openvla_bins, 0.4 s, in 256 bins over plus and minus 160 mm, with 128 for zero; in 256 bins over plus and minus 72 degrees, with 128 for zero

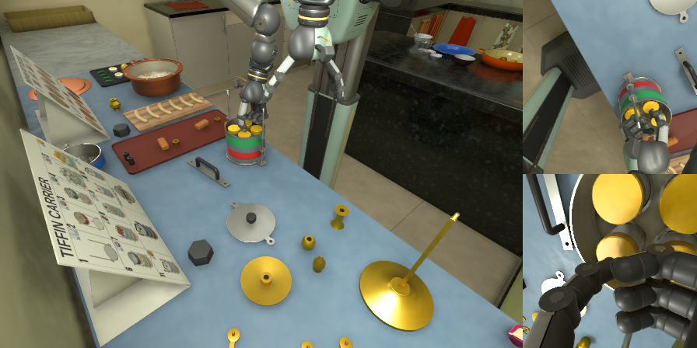R -52 -153 865, -26 87 42, 61 -19 77, 0, tips 0 0 145, 23 11 108, 0 11 108, -23 11 108. L 99 -190 629, -2 74 67, -98 10 -14, 126, tips 0 86 139, 23 -84 140, 0 -84 140, -23 -84 140. Base. Camera 1456, 2 -75 -67

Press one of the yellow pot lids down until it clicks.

127 139 137 128 128 128 0 128 128 128 128 128 128 128 128 128 128 128 128 128 128 128 128 128 128 255 128 128 128 128 128 128 128 128 128 128 128 128 128 128 128
